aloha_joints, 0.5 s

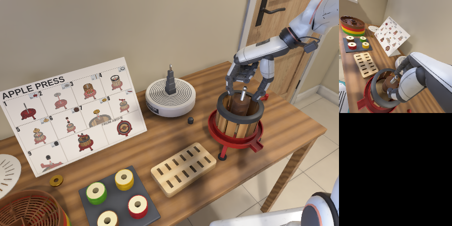R joints 20 9 109 18 82 -118, 521 -14 227, -15 9 -99, 51 86 0, 34, tips 21 28 176, 21 105 178, 9 61 101, -14 57 87, -31 56 80. Torso joints 488. Base. Camera -38 317 711, 72 -11 -69, -15 -99 0
[0.350, 0.165, 1.902, 0.314, 1.433, -2.051, 0.25, 0.021, 0.028, 0.176, 0.021, 0.105, 0.178, 0.009, 0.061, 0.101, -0.014, 0.057, 0.087, -0.031, 0.056, 0.080, 0.488, 0.000, 0.000, 0.000]

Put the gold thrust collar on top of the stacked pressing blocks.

[0.349, 0.116, 1.823, 0.239, 1.557, -2.009, 0.25, 0.021, 0.028, 0.176, 0.021, 0.105, 0.178, 0.008, 0.062, 0.105, -0.014, 0.058, 0.094, -0.030, 0.056, 0.084, 0.488, 0.000, 0.000, 0.000]
